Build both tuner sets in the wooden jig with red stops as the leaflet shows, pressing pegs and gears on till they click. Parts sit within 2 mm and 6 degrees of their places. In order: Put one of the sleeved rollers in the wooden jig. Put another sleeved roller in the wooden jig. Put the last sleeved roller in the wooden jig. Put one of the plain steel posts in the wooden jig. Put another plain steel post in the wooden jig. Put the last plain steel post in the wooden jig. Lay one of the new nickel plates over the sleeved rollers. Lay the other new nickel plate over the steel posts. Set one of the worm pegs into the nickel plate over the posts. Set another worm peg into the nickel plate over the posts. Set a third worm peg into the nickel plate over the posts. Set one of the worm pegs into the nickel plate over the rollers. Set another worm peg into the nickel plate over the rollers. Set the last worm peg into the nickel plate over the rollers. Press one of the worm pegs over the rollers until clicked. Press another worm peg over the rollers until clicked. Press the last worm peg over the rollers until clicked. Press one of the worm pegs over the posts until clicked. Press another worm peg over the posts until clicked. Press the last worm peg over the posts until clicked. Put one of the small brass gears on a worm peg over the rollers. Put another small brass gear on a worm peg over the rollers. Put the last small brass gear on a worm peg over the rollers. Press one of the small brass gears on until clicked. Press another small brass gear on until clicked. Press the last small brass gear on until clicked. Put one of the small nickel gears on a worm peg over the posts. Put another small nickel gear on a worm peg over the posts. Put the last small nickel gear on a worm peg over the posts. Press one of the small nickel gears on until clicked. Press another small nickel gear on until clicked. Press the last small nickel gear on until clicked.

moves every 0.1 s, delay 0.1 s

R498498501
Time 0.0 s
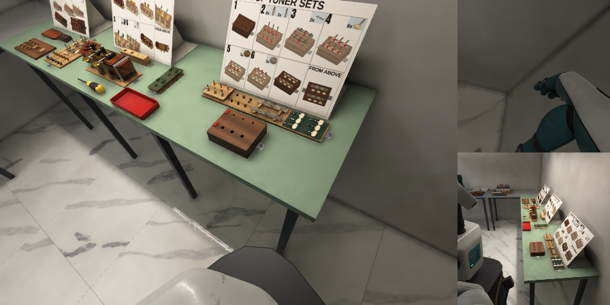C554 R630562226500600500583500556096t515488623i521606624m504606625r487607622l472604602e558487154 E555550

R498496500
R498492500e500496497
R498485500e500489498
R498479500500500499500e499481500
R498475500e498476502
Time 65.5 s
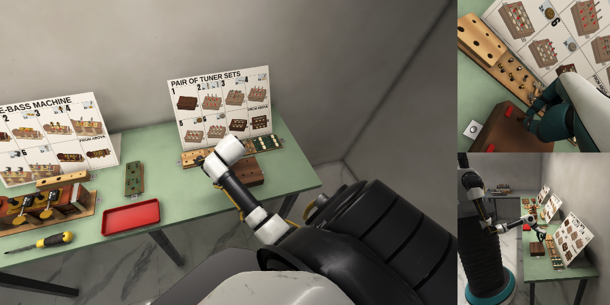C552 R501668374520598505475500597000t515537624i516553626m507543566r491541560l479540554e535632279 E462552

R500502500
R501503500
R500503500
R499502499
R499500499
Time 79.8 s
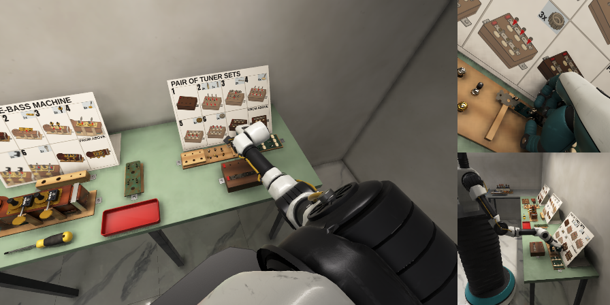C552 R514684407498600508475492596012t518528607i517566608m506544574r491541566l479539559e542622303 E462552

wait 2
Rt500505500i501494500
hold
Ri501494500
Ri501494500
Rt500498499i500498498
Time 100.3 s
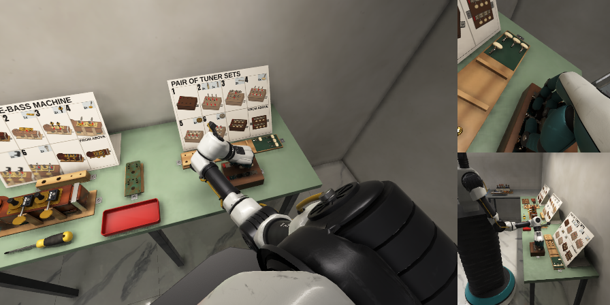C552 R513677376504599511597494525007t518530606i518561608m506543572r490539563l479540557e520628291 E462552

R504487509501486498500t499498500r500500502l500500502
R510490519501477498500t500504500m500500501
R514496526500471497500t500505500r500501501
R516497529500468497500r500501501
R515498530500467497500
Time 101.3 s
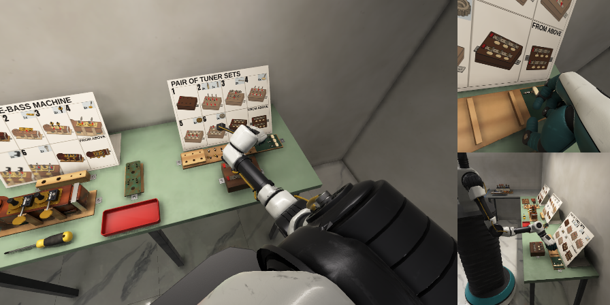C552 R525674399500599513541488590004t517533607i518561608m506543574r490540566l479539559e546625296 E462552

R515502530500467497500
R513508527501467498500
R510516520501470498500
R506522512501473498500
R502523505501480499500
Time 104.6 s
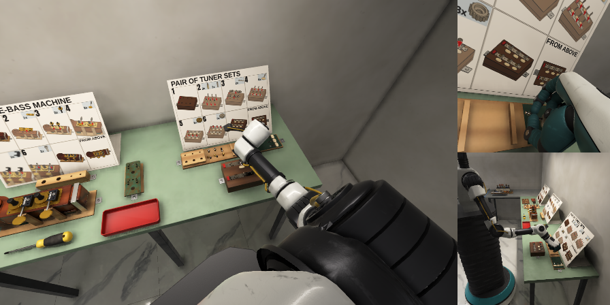C552 R524673401499599513535488593000t518537606i519553608m507544565r490541558l479540553e545625296 E462552

R479498471500530502500
R479499471500530502500
R479499471500530502500
R479499471499530502500
R479499471499531502500
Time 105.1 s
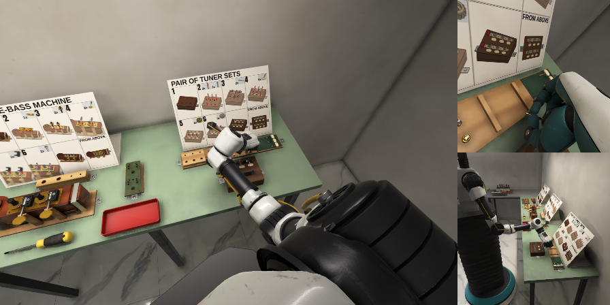C552 R514673388502599514576490564000t517538606i519552608m507544564r490542558l478541553e528629291 E462552

R479499471499531502500
R480500472499528502500
R481499473499523502500
R485501479500516501500
R491504487
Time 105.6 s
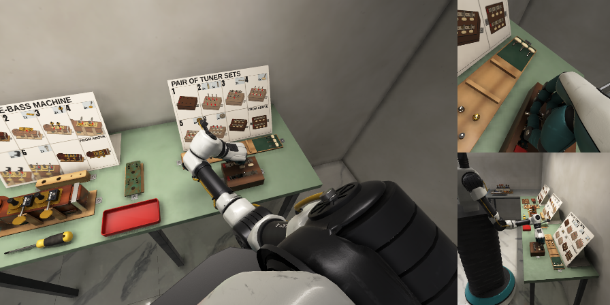C552 R505674375504599512596493525000t517538606i519552608m507544564r490542558l478541553e515627290 E462552

R496506493
R499503497499500500500
hold
hold
hold
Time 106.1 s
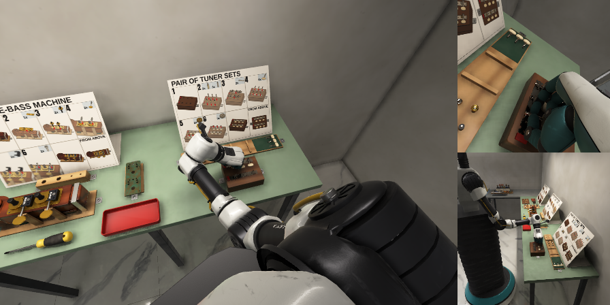C552 R505675374504599512597493525000t517538606i519552608m507544564r490542558l478541553e513627290 E462552

R500500499
R500502498
R500504498
R500504498
R500502499
hold
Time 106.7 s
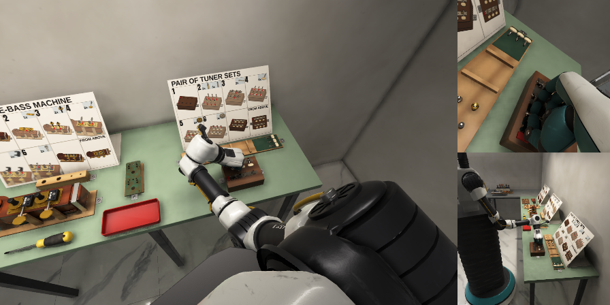C552 R505677374504599512597493525000t518538606i519552608m507544564r490542558l478541553e513627290 E462552

hold
Rt500501500i500498499
Rt499500500i500499500
Rt500498500i500502500
Rt500495500i500505500
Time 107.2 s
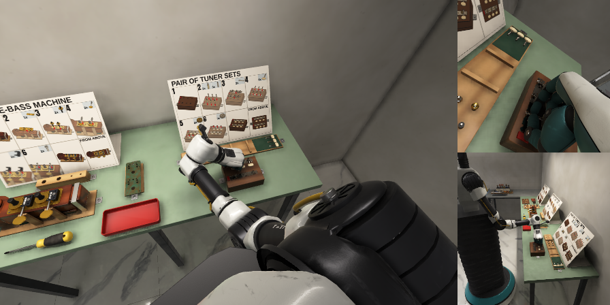C552 R505677374504599512597493525000t517537606i519553608m507544564r490542558l478541553e514627290 E462552

Rt500493502i499509500m500500503r500500502l500500502
Rt500493503i499507500m500499506r500499504
Rt500494501m500500506r500500504l501498503
R499499499t500495501m500500506r500500504l501498503
R500496500500498500500l501499504
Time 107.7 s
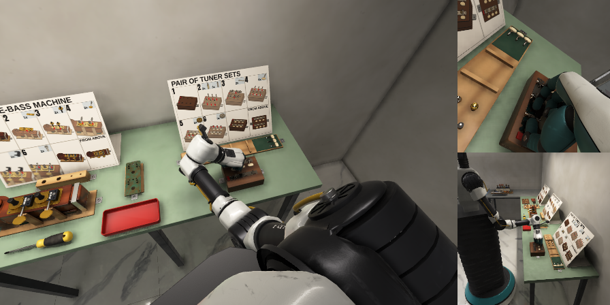C552 R505677374504599511597493525009t517529606i518561608m507544571r490541562l479539556e513628290 E462552

R502488501500495500500t500501499m500500503r500500502
R509485506500489499500t500504499r500500502l500500502
R518489512501482498500t500505499
R528495518500475498500r500499501
R532498521500471498500t500501501r500499501
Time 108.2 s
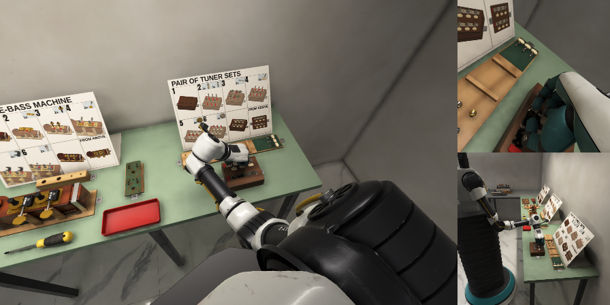C552 R511674378503599512588492546005t517533606i518561608m507544574r490541565l478539559e523630288 E462552

R533498523500470498500
R533498523501469498500
R533498523501469497500
R533498522501469497500
R533498523500470498500
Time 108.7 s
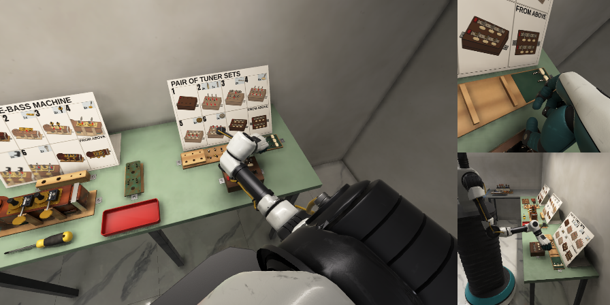C552 R527674389501599513553489584005t517533607i518561608m507544574r490540566l478539559e547628289 E462552

R533498523500470498500
R533498523500470498500
R533499523500469498500
R531503522500470498500
R527510519500471498500
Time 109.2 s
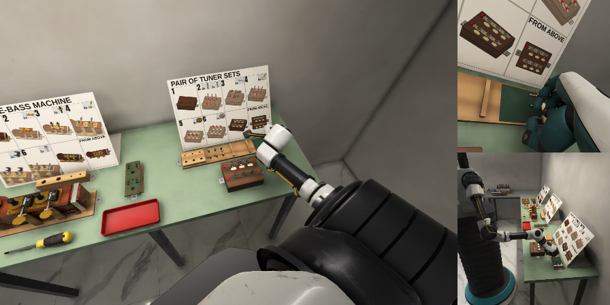C552 R543674401498599512504488599005t517533607i518561608m507544574r490540566l478539559e569616295 E462552

R520517514501475498500
R512522508501480499500
R504523502501488499500
R500518499500494499500
R498511498
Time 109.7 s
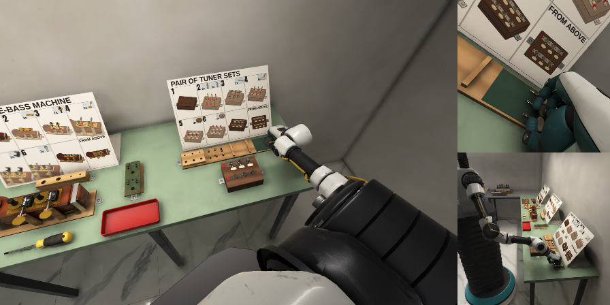C552 R549685404497599511475488596005t517533607i518561608m507544574r490540566l478539559e568614300 E462552

R499504499500500500500
hold
hold
Rt500504500i500495500
hold
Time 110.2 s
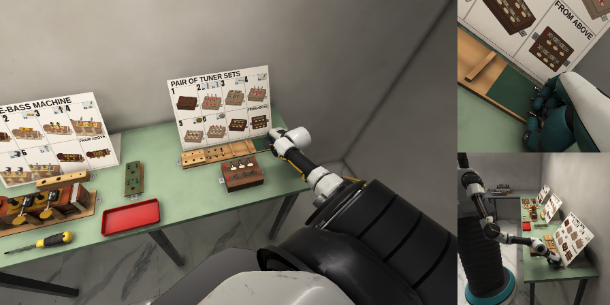C552 R549686405497599512475488596004t517533606i518560608m507544574r490540566l478539559e567615301 E462552

Ri500495500
Ri501495500
Rt500503500i501495500
Ri501495500
Rt500499500i500499499
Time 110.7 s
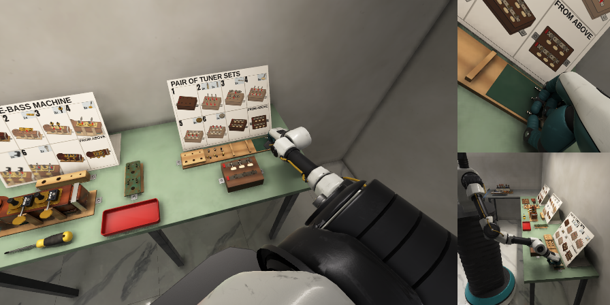C552 R549686405497599512475488596000t518537606i519552608m507544574r490540566l478539559e567615301 E462552

Rt500501499i500498498m500500498r500500497l500500498
R499499499m500500497l501500497
R499493499t501503499i501497499m500500497r500500497
R499486498500503500500m500500497r500500497l501501497
R498478496500510501500i500497499m500500497r500500497
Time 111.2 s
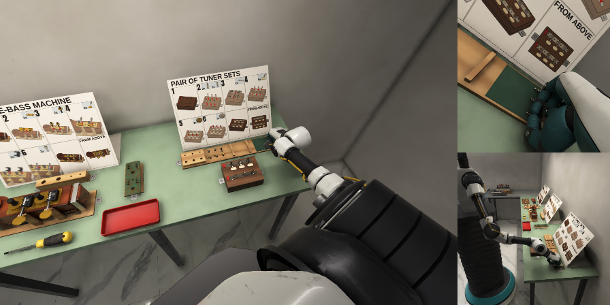C552 R549684404497599511476488596000t518537606i520552608m507544570r490540562l479539556e569614300 E462552

R496474493500519502500t500504499i500496498m500500497r500500497l500500498
R492474487500525502500m500500497r500501497l500501498
R488478480500529502500m500500497
R484486475500530502500
R483492472501531502500
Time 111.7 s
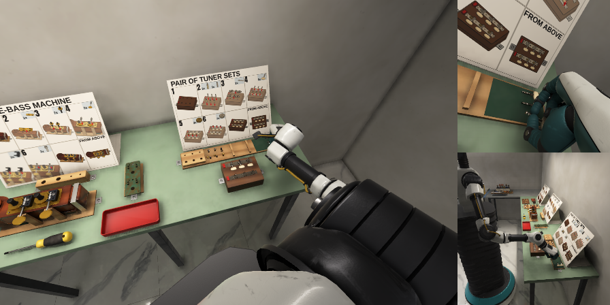C552 R545674398499599512516488598000t518537606i519552608m507544566r490541559l479541553e571616293 E462552

R482497470500531502500m500501499r500501499l500500499
R482498470500530503500
R481499470500530503500
R481499470500530502500
R481500469499531502500
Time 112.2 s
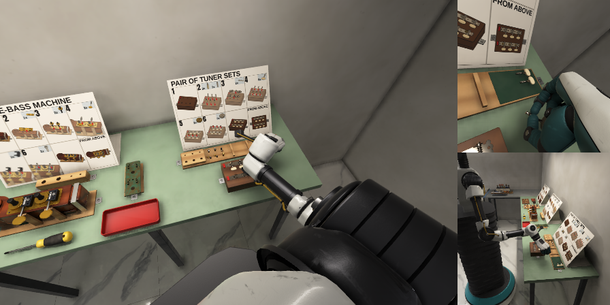C552 R537673384501599514563488577000t518537606i519552608m507545565r490542558l478541552e557626285 E462552

R481500470499531502500
R481500470499530503500
R481500470499530503500
R482500471499527502500
R483500473499522501500
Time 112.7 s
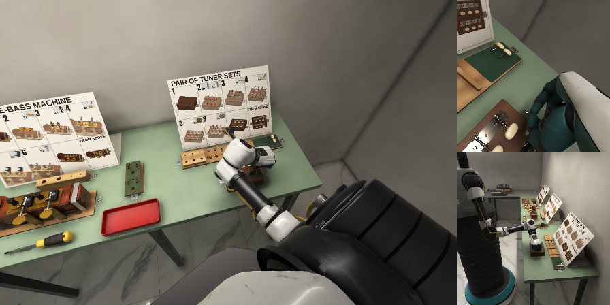C552 R529673369503599513593492537000t518537606i519552608m507545565r490542558l478541552e539631281 E462552

R487503480499514501500
R492506488499507501500
R497506495
hold
R499500499
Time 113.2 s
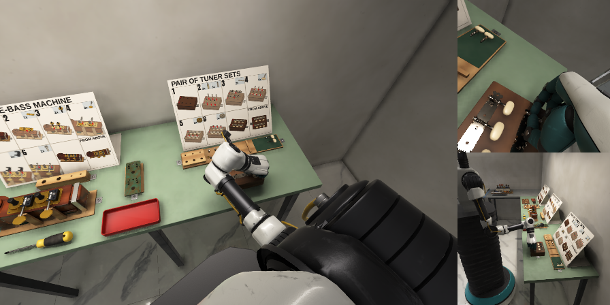C552 R525675364504599512597493525000t518537606i519552608m507545565r490542558l478541552e534632280 E462552

hold
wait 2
R499500499
R499502499
R499503499
R500503499
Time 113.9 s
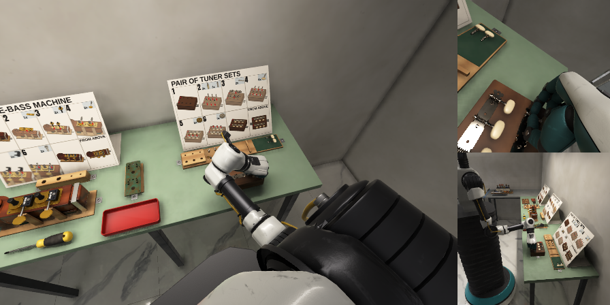C552 R525676364504599512597493525000t518537606i519552608m507545565r490542558l478541552e534632279 E462552

hold
R499500500
hold
R499499500
hold
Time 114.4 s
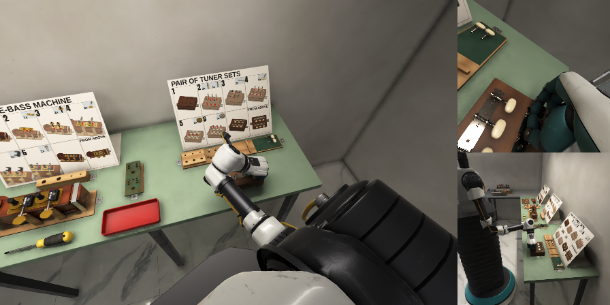C552 R525677364504599512597493525000t518537606i519552608m507545565r490542558l478541552e534632279 E462552

Rt500502499i501498499
Rt500501500i500499500
Rt500498500i500502500
Rt500495501i499505500
Rt500492501i499509499m500500502r500500502l500500502
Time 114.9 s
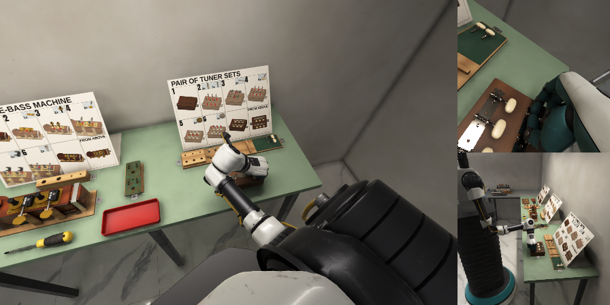C552 R525677364504599512597493525000t518536606i519554608m507545565r490542558l478541552e534632279 E462552

Rt500492502i499507500m500499505r500499504
Rt500494501m500499507l501498505
Rt500496500r500500504
R499496500500498499500m499500504r500501503l500500503
R500490502500495499500t499498500r500500502l500500502
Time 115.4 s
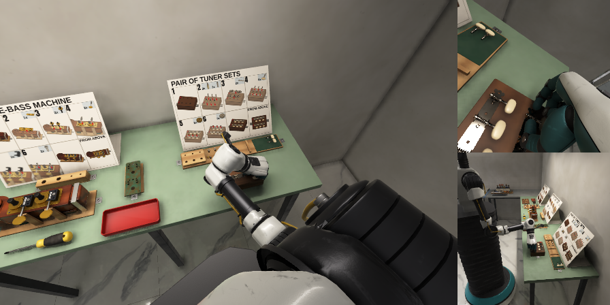C552 R525677364504599512596493525009t518528607i518561608m507544572r490541563l479539557e534632279 E462552

R504487509500489499500t499500500r500500502l500500502
R509490519500482499500t500505499m500500501
R514495528500475498500t500506498r500499501
R516498533500471497500t500504499r500499501
R516499534501470497500
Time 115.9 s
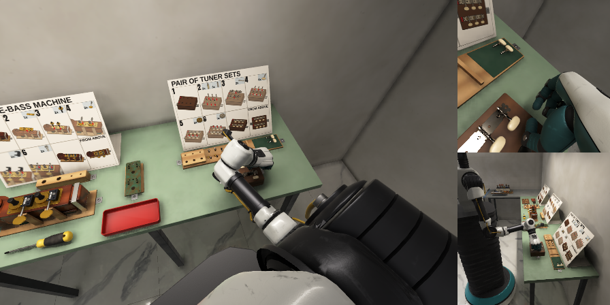C552 R530673374503599512583491555005t518533605i518561608m506544574r490540565l479539559e544631282 E462552

R515498534501470498500t500500501
R515498534500470498500t500500501
R516498535500469498500
R516499535500469498500
R516499535501470498500
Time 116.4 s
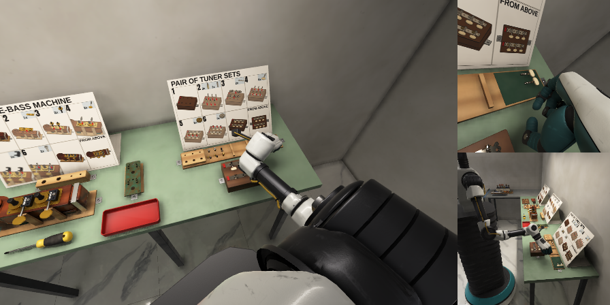C552 R538674391500599512545489589005t518533607i518561608m506544574r490540566l479539559e560623290 E462552

R516498535501470498500
R516498534500470498500
R515501532500470498500
R513509528501472498500
R510516521501475498500
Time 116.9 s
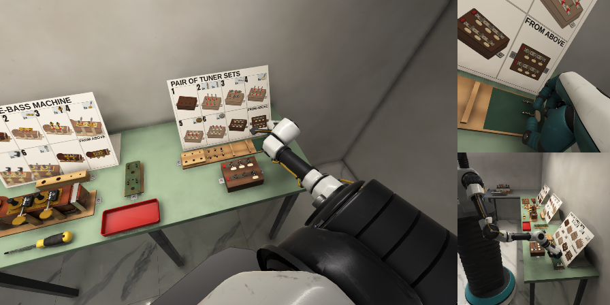C552 R545676407498599511496489599005t518533607i518561608m506544574r490540566l479539559e567615300 E462552

R505521512501480498500
R502522505501486499500
R500519500501493500500
R499512499500497500500
R499505498
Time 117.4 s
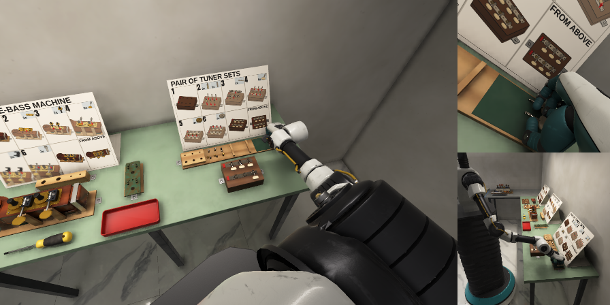C552 R547685410497599512475488596005t518533606i518561608m506544574r490540566l479539559e561614306 E462552

hold
hold
R499500499
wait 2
Rt500503501i500496500
Rt500504501i500495500
Ri501494500
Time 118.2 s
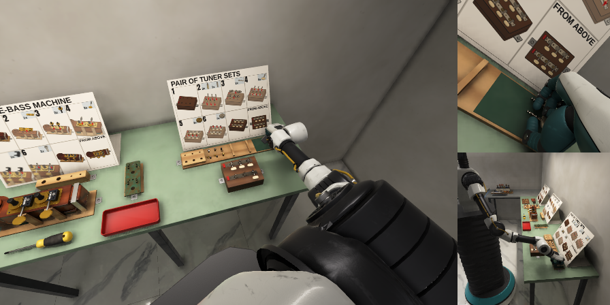C552 R547686411497599511475488596003t517534606i518559608m506544574r490540566l479539559e561614306 E462552

Rt500503500i501494499
Ri501494499
hold
R499499499t500497500i499500500
R499494499t500500499i500498499r500500499
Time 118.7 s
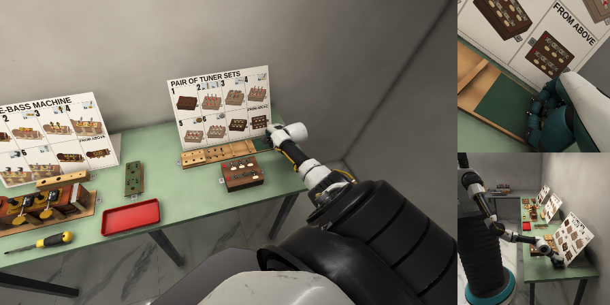C552 R547686411497599511475488596000t517537606i519553608m506544574r490540566l479539559e561614306 E462552

R499487498500501500500t501502499i501497498m500500497r500500497l500500497
R498479496500507500500i501496498l501500497
R496474492500515501500t501503499m500500497r500500497
R491473486500522502500t500504498m500500497r500500497l501501498
R486478478500527502500m500500497l500500498
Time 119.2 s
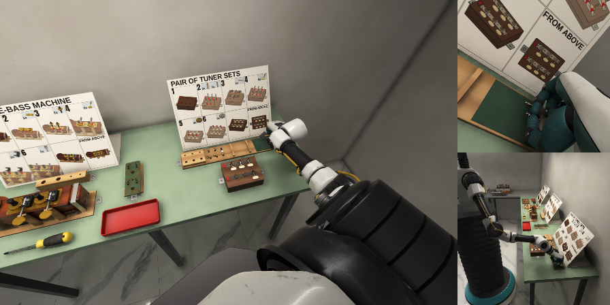C552 R546678409498599512488488599000t518536606i520551607m506544570r491540562l479539556e566615301 E462552

R481485470500530502500m500500497r500500497l500500498
R478492465501531503500m500500497l500500498
R477496464501531503500
R477499464500531503500m500501498r499501499l500501499
R477499465499532502500
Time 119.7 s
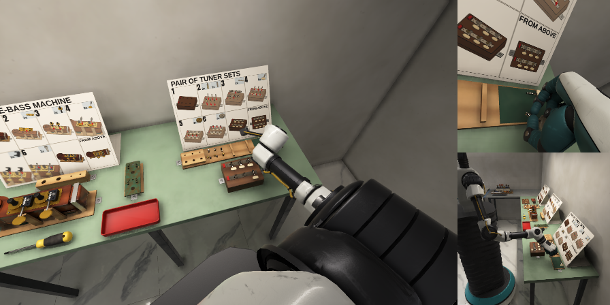C552 R537673394499599514537488592000t518536606i520551607m506544566r491540559l479540553e560624290 E462552

R476500464499532502500
R476500464499531502500t500505498m500500499r500501499l500501499
R476500464500531502500
R476499464500531502500
R476499464499531503500
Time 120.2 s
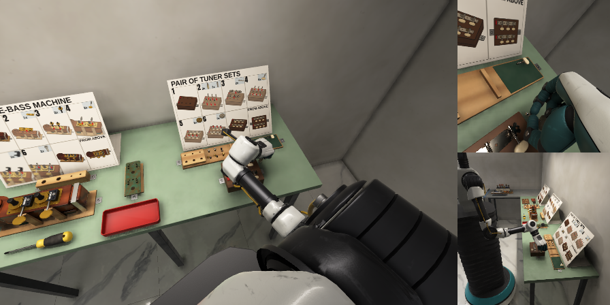C552 R527673378502599514579490561000t518537606i520552608m506545564r490541558l478541552e540631282 E462552

R477500464499529503500
R479500468499524502500
R483502474499516501500
R489504484499508501500
R494507491
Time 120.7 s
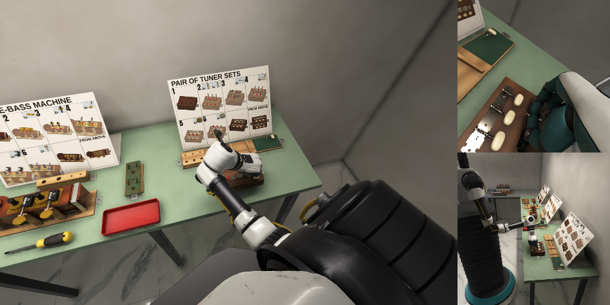C552 R518673363504599513596493526000t518537606i520552608m506545564r490542558l478541552e527632278 E462552

hold
hold
hold
R500500499
R501501499
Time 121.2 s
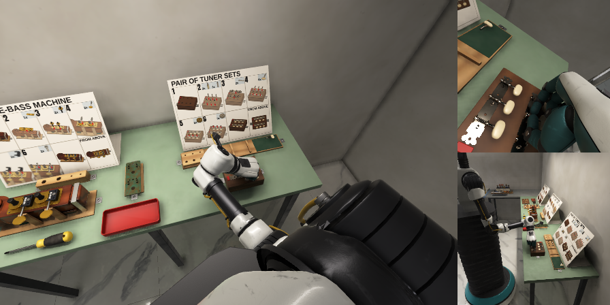C552 R517675362504599512597494525000t518537606i520552608m506545564r490542558l478541552e526633278 E462552

R501503499
R500504499
R500503499
hold
hold
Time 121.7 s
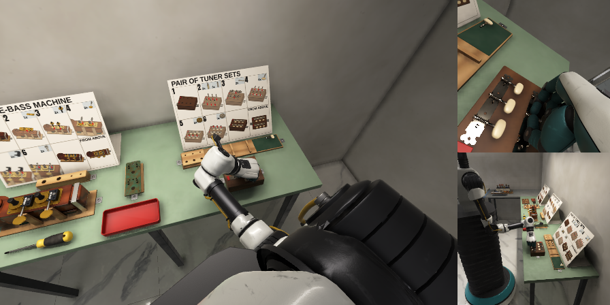C552 R517677362504599512597494525000t517537606i520552608m506545564r490542558l478541552e526633278 E462552

Rt500502499i500498500
Rt499500500i500499500
Rt500498500i500502500
Rt500495501i500505499
Rt500493501i499509499m500499502r500500502l500500502
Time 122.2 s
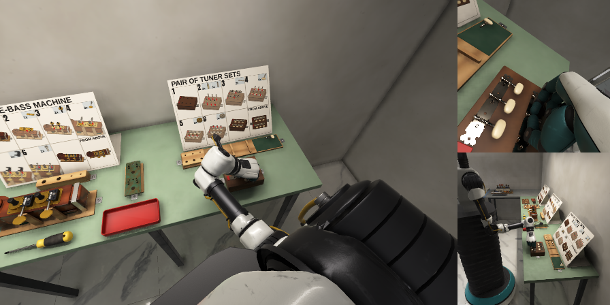C552 R517677362503599512597494525000t517535606i519554608m506545564r490542558l478541552e527633278 E462552

Rt500493501i499507500m500499505r500498503l500499504
Rt500495500m500499507r500499506
Rt500497500m500500506l501498503
R499496500500499499500m500500505r500501503l501499503
R500489502500496499500m500500502r500500502l501499503
